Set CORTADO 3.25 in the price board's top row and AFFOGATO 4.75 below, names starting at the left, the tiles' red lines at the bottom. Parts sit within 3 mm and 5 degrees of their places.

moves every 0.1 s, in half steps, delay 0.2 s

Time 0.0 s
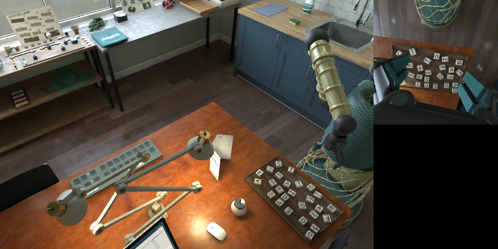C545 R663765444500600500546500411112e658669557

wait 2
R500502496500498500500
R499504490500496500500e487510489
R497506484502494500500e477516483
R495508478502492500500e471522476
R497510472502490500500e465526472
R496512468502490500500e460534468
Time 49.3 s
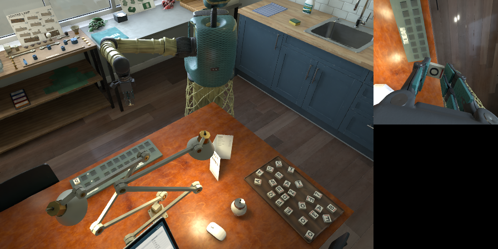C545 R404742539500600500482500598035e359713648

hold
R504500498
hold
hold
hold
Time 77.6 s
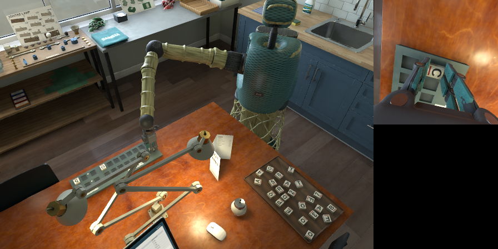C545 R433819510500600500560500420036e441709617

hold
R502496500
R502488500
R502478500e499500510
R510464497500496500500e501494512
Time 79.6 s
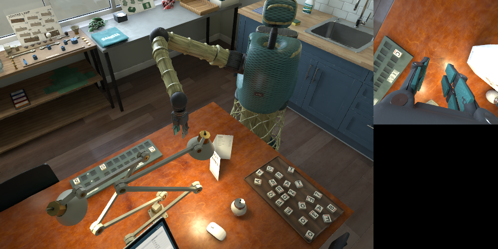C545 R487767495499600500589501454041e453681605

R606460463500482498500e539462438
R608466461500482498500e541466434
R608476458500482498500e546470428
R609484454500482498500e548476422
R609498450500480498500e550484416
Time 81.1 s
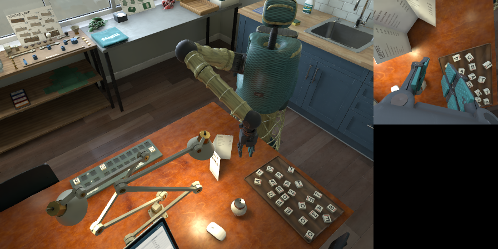C545 R571774458500600501600500507041e497676538

R590564455498480498500e568546429
R590566457498482500500e572550432
R588568458498482500500e573554436
R584572458498480500500e571558442
R580576462498480498500e569562445
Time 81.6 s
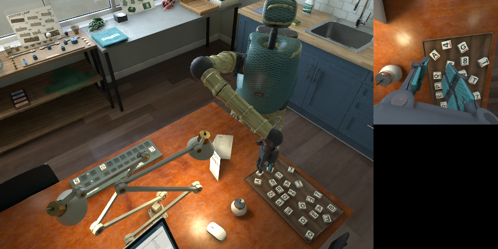C545 R596791445500600501597500524041e517689518

R568572469498482498500e558556457
R551566477498482500500e548552466
R535554484498484500500e533544476
R521542489498486500500e519532485
R508528494498490500500e506520492
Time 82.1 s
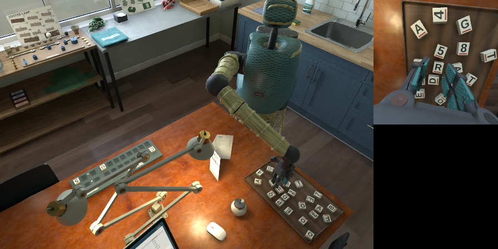C545 R615810437500600501591500542041e533704507

R504518498498492500500
R500510498
R500506500
hold
hold
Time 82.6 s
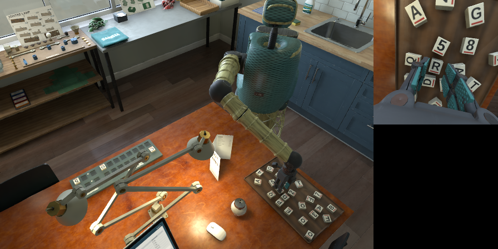C545 R617816436500600500588500548041e534708506

hold
hold
hold
R498502500
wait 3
R500506504500500500496
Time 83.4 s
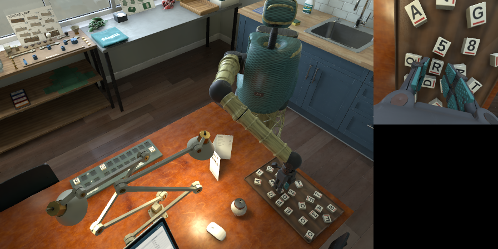C545 R616816436500600500588500548041e534708506

R498512504500498500500
R498516502
R500516502
R502512502
R500508500
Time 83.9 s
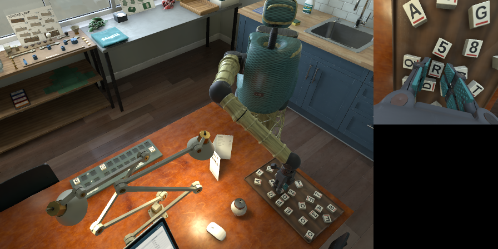C545 R616820436500600500587500549037e534709505

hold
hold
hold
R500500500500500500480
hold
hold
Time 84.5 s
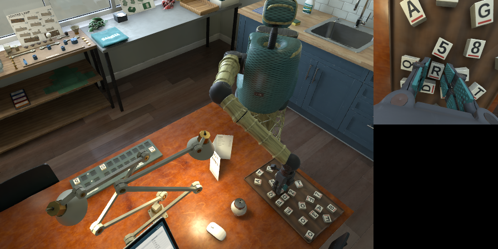C545 R616821436500600500587500549037e534710505

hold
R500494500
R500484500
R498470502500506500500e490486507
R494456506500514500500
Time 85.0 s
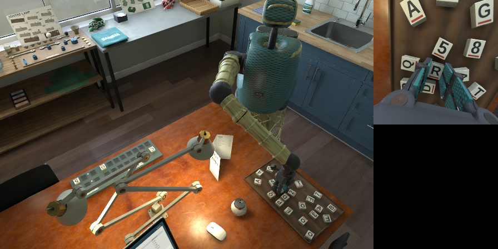C545 R616820436500600500587500549029e534709505

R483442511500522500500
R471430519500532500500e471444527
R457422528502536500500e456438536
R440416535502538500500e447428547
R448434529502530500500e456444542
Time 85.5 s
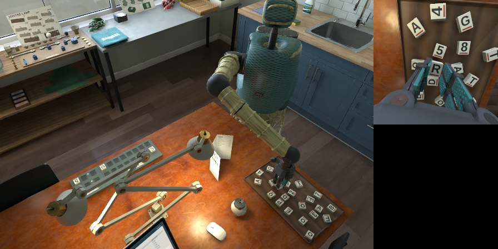C545 R611805440500600499595500530017e527696512

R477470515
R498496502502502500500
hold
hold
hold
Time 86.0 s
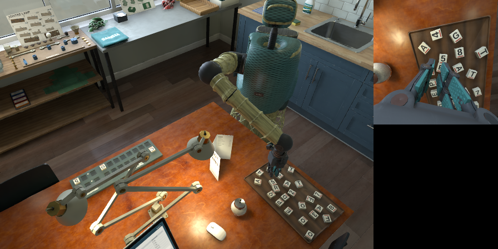C545 R603794444500600500599500514017e521688517

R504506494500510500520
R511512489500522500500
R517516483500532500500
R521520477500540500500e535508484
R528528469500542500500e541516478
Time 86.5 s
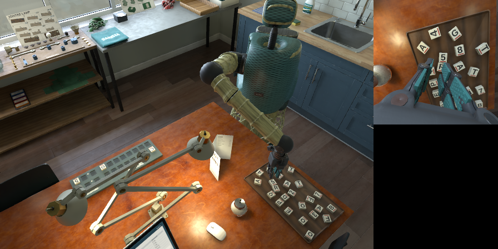C545 R604796443500600500600500502036e525688516

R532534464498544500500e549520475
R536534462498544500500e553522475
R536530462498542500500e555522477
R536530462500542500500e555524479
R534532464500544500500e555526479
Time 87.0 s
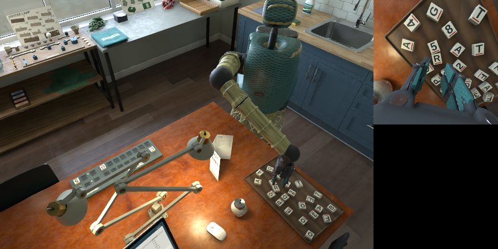C545 R613804433500600500592500462037e539694509

R528532469498544500500e545522484
R519530477498542500500
R511526487498538500500
R506520494498532500500
R502514498498524500500
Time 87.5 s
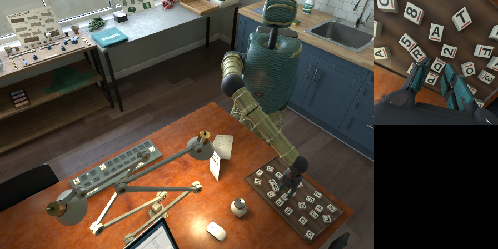C545 R620813425500600501569500428037e551700505

R500510500500516500500
R500506500
hold
hold
hold
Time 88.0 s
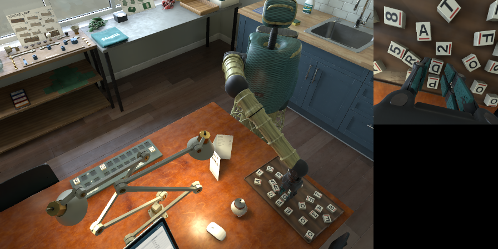C545 R621816424500600500556500417037e553700504

R502508504
R504516504e498512496
R504518504
R500516502
R500512500
